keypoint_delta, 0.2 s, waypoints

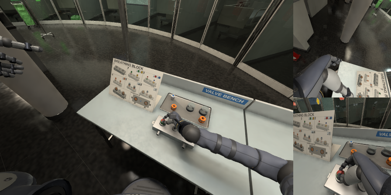R 108 572 348, -58 77 26, 41 0 91, 2, tips 15 34 124, 17 57 125, 7 45 63, -10 43 56, -22 42 51. L -364 152 311, 35 65 67, 90 -43 -6, 96, tips 15 12 123, 21 -106 124, 4 -106 125, -13 -107 122, -28 -104 102. Base. Camera 661, 0 73 68, 100 0 0

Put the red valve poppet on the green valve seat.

R500502500491500479510500521t500481500i499522500m499498508r500498508l501498506 L500500500 B500500500
